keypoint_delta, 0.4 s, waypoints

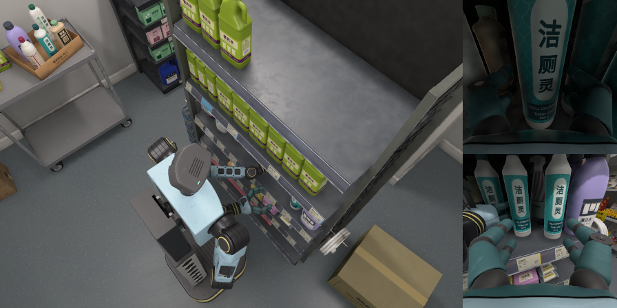R 116 1550 592, 94 0 34, 34 0 -94, 81, tips 19 -49 131, 19 48 131, -19 48 131, -19 -48 131. L 252 1558 823, 91 0 41, 41 0 -91, 80, tips 18 48 131, 19 -48 131, -19 -48 131, -19 47 131. Base. Camera 1655, -3 88 48, 100 3 0

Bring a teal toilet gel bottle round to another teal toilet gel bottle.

R499500500499500505502500497t500499500i500500500m500500500r500499500 L489500495501500496496500504t500500500i500500500m500500500r500500500 B500500500
